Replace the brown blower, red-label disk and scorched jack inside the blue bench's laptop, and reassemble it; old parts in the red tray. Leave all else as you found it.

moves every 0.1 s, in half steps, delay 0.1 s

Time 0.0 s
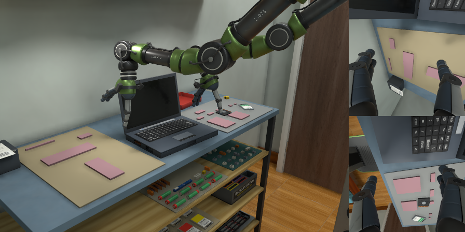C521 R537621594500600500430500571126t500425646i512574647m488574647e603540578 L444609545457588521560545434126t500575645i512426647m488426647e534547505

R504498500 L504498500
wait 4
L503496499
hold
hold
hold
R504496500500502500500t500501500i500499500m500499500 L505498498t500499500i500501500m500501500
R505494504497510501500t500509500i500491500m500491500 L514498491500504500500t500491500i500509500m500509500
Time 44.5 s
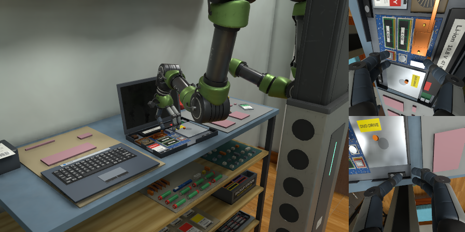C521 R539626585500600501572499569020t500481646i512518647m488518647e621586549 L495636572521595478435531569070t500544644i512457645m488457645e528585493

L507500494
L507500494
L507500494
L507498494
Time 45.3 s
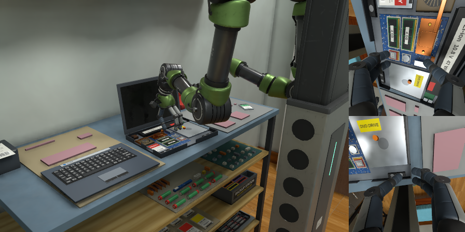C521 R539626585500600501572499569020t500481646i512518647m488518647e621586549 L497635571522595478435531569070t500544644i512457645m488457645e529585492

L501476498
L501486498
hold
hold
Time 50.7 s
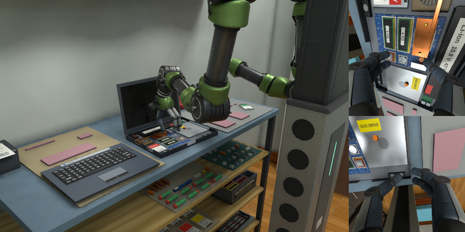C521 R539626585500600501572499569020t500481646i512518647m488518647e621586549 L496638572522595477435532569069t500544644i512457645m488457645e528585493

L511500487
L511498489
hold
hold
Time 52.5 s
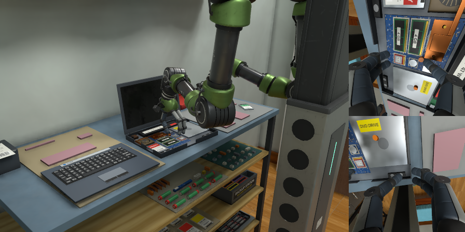C521 R539626585500600501572499569020t500481646i512518647m488518647e621586549 L501639566522595478435531569069t500544644i512457645m488457645e532586486

L503496497
L501492498
L500484500
L500478500i500504494m500504494
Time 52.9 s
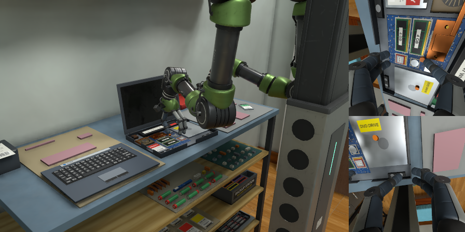C521 R539626585500600501572499569020t500481646i512518647m488518647e621586549 L501638566522595477435531569070t500544644i512457645m488457645e532586486

L500480500503498503500i500512485m500512485
L500488500504494506500i500511487
L500494500507492509500i500510492m500510492
L499498502509490510500i500510498m500509498
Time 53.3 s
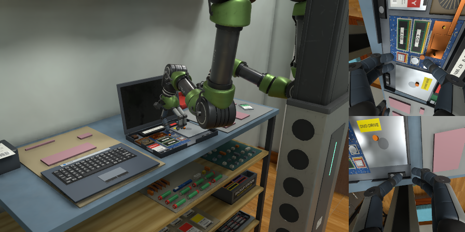C521 R539626585500600501572499569020t500481646i512518647m488518647e621586549 L501635566521596479434530569059t500544644i512468633m488469633e532586486

L496500505511488511500i500512499m500512499
L495502507510486513500i500512499m500512499
L494506509511484515500t500494497i500501499m500501499
L494508510511484515500t500497496i500502500m500502500
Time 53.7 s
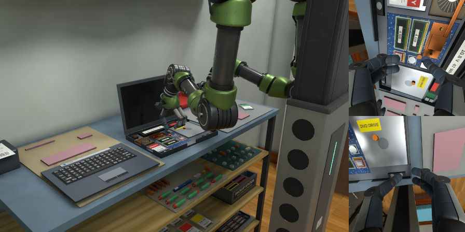C521 R539626585500600501572499569020t500481646i512518647m488518647e621586549 L500635567517597484428523566048t500544644i512479631m488479631e533587483

L493510512513484516500t500490486i500504500m500504500
L491508512512486513500t500490487m500505500
L494508510512486513500t500490491i500503500
L494506509508488512500t500490497
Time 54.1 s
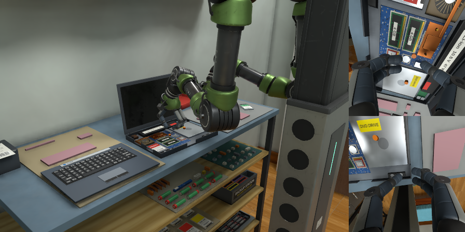C521 R539626585500600501572499569020t500481646i512518647m488518647e621586549 L499637569509599492421512560035t500535635i512484630m488483630e534587481

L496506505507490509500t500488499
L496504505507492509500t500488499
L497504503506492507500t500497498i500503499m500503499
L499502502504494506500t500498500i500500501m500500501
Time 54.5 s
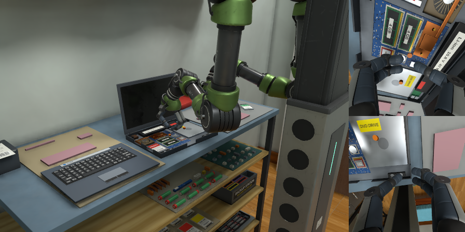C521 R539626585500600501572499569020t500481646i512518647m488518647e621586549 L497638571503600498416503555017t500520629i512485630m488486630e535587480

L499504502t500498500i500501500m500501500
L500506500t500493497i500504498m500504498
Lt500500501i500500499m500499500
L501502498t500500502i500498501
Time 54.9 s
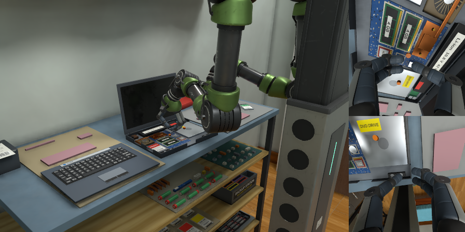C521 R539626585500600501572499569020t500481646i512518647m488518647e621586549 L497639571500600500415500552012t500516628i512487630m488487630e535587479

Lt500501502
hold
hold
L500510500
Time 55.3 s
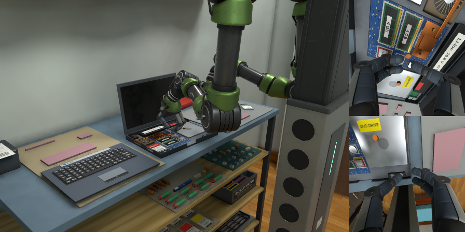C521 R539626585500600501572499569020t500481646i512518647m488518647e621586549 L497639571500600500415500552013t500516630i512486631m488486630e535587479

L499520502
L499526502
L500522500
L500516500502500501500
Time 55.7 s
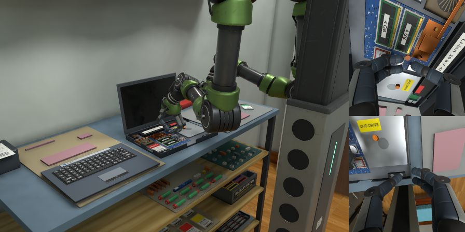C521 R539626585500600501572499569020t500481646i512518647m488518647e621586549 L497643572500600500415500552013t500516630i512486631m488486630e535587479

L503512499
L503510499
L503508499
L501504498
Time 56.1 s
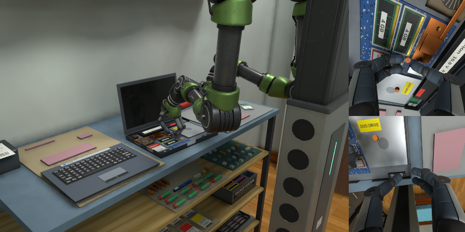C521 R539626585500600501572499569020t500481646i512518647m488518647e621586549 L497645572500600500415500552013t500516630i512486631m488486630e535587479

hold
hold
Lt500495500i500505500m500505500
hold
Lt500495500i500505500m500505500
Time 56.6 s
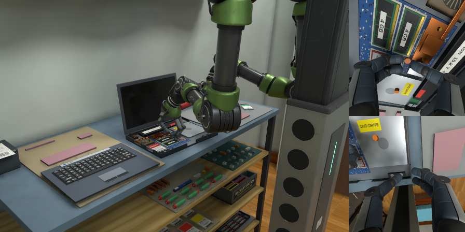C521 R539626585500600501572499569020t500481646i512518647m488518647e621586549 L497645572500600500415500552011t500515630i512486631m488487630e535587479

Lt500495500i500505500m500505500
Lt500497500i500503500m500505500
Lt500499499i500501499m500502500
Lt500498498i500503498m500500499
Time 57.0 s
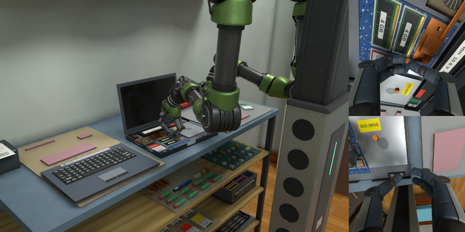C521 R539626585500600501572499569020t500481646i512518647m488518647e621586549 L497645572500600501415500552001t500510630i512490632m488493631e535587479

Lt500496497i500504497m500500499
Lt500497498
L501498498t500497499
L501494498
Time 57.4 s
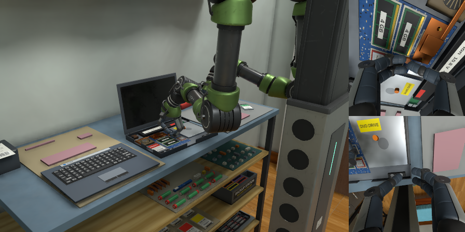C521 R539626585501600501572499569020t500481646i512518647m488518647e621586549 L497645572500600500415500552000t500509629i512490631m488494630e535587479

L501490498
L503486499t500497498
L503482499t500498499i500503498
L503478499
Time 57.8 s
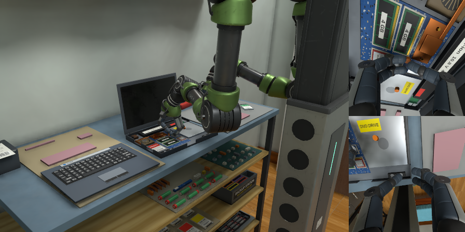C521 R539626585500600501572499569020t500481646i512518647m488518647e621586549 L497644572500600500415500552000t500509629i512490631m488494630e535587479

L501476498
L501478498
Li500503499
hold
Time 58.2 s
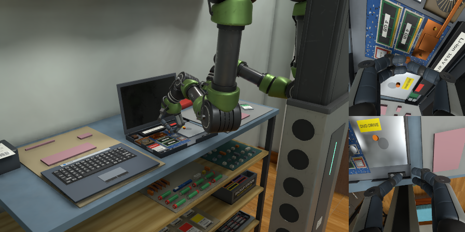C521 R539626585500600501572499569020t500481646i512518647m488518647e621586549 L497641572500600501415500552000t500509629i512490631m488494630e535587479

hold
hold
L510494508500508500500
L521492519500518500500
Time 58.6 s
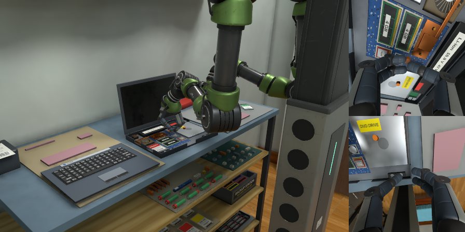C521 R539626585500600501572499569020t500481646i512518647m488518647e621586549 L497640572500600500415500552000t500509629i512490631m488494630e535587479

L537494538500528500500
L547500551500534500500
L543506549500534500500
L533510537500528500500
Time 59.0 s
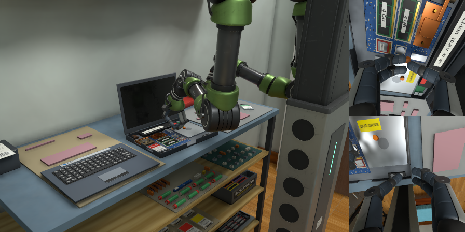C521 R539626585501600501572499569020t500481646i512518647m488518647e621586549 L502639577500600500422500563000t500509629i512490631m488494630e535587482

L518512520500518500500
L510516506
L504516500
L501514496
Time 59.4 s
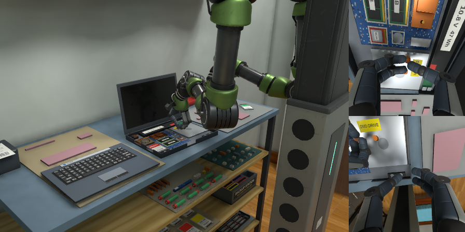C521 R539626585500600501572499569020t500481646i512518647m488518647e621586549 L506641582500600500431500573000t500509629i512490631m488494630e534586484

L501508498
L501504498t500499499
Lt500499500i500501500
Lt500501500i500499500m500499500
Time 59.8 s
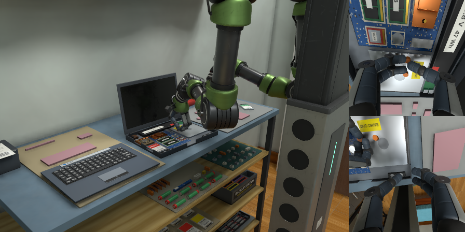C521 R539626585500600501572499569020t500481646i512518647m488518647e621586549 L506643582500600500431500573000t500509629i512490631m488494630e534586484

L501500498t500502500i500497500m500497500
Lt500504500i500496500m500496500
Lt500505500i500495500m500494500
Lt500504500
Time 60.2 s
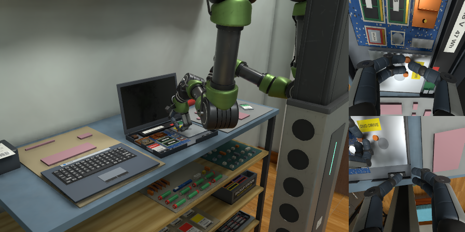C521 R539626585500600501572499569020t500481646i512518647m488518647e621586549 L506644582500600500431500573004t500511629i512488631m488491630e534586484

Li500499499m500496501
hold
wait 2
L501496498
L501492498
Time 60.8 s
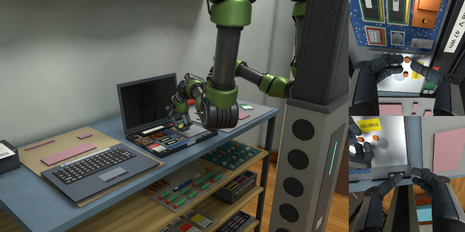C521 R539626585500600501572499569020t500481646i512518647m488518647e621586549 L506644582500600500431500573012t500515629i512486631m488486630e534586484

L501488498
L501482498
L497478497t500504500i500496500m500495500
L475474482t500511500i500489500m500489500
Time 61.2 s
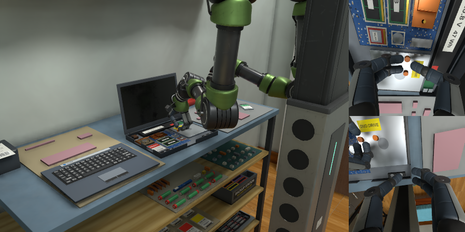C521 R539626585500600501572499569020t500481646i512518647m488518647e621586549 L506642582500600500431500573012t500515629i512486631m488486630e534586484

L445472464
L415476443
L400484433
L407498436
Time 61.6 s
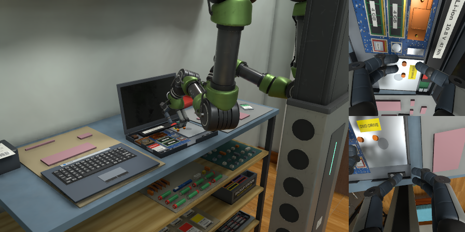C521 R539626585500600501572499569020t500481646i512518647m488518647e621586549 L501638579500600500431500573031t500525629i512477631m488477630e534587482

L426506447
L456508470
hold
hold
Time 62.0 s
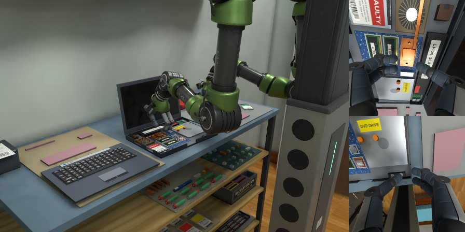C521 R538626585500600501572499569020t500481646i512518647m488518647e621586549 L486638569501600500431500573034t500526629i512475631m488475631e534587478

hold
Rt500499500
Rt500491502i500508502m500508502 L501498498
Rt500474505i500526505m500526505
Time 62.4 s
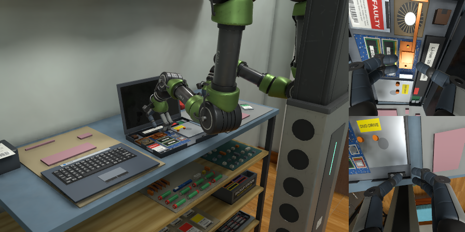C521 R539626585500600501572499569020t500481646i512518647m488518647e621586549 L484638568500600500431500573034t500526629i512475631m488475631e534587478

Rt500458503i500540503m500540503
Rt500458498i500542498m500542498
Rt500469495i500532495m500532495
hold
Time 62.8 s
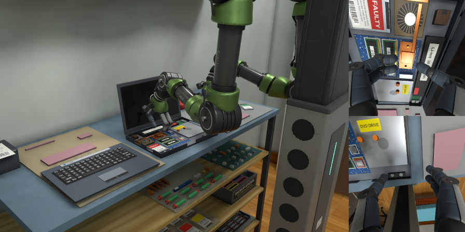C521 R539626585501600501572499569097t500441650i512556651m488556651e621586549 L484638568500600500431500573034t500526629i512475631m488475631e534587478

hold
Ri500503499
Rt500503499i500497499m500497499 L503502499
Rt500511500i500489500m500489500 L503516499
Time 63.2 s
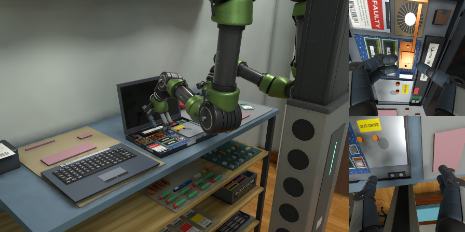C521 R539626585500600501572499569126t500426646i512573647m488573647e621586549 L484638568500600500431500573034t500526629i512475631m488475631e534587478

Rt500511500i500488500m500489500 L503532499
Rt500511500i500489500m500489500 L501534498
Rt500510499i500489499m500489499 L501526498
Rt500510499i500489499m500489499 L501516498
